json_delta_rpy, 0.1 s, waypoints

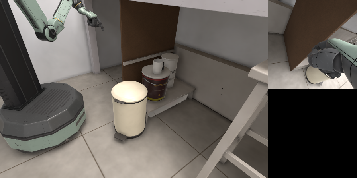R 287 428 671, 0 0 -100, 100 0 0, 0, tips 42 96 113, 37 133 145, 7 47 83, -13 44 76. Camera 830 -771 959, -14 82 -55, 98 18 1

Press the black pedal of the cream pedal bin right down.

{"arm": {"position": {"x": -0.1, "y": 0.3, "z": -9.3}, "thumb": {"thumb_x": 0.6, "thumb_y": -1.8, "thumb_z": 0.9}, "index": {"index_x": 0.1, "index_y": -0.1, "index_z": -0.3}, "middle": {"middle_x": 0.0, "middle_y": 1.0, "middle_z": -6.2}, "ring": {"ring_x": 0.1, "ring_y": 1.1, "ring_z": -5.3}}}
